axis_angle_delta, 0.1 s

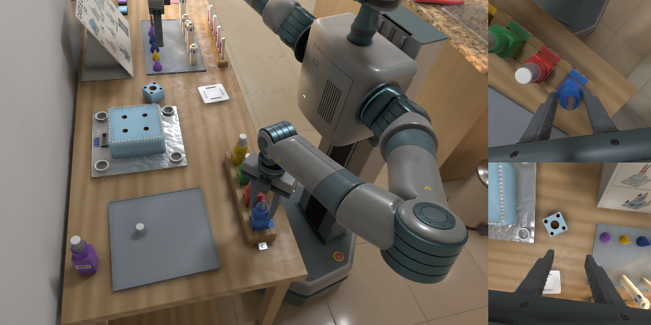R 458 -498 1067, 0 0 -100, -26 -96 0, 56. L 416 202 960, 0 0 -100, -55 83 0, 46. Base. Camera 768 632 1767, -35 -55 -75, -89 45 9

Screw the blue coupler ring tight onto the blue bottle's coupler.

right position: 0.0 0.0 0.0
left position: 0.0 0.0 0.1; rotation: 0.00 0.00 1.00 33.5
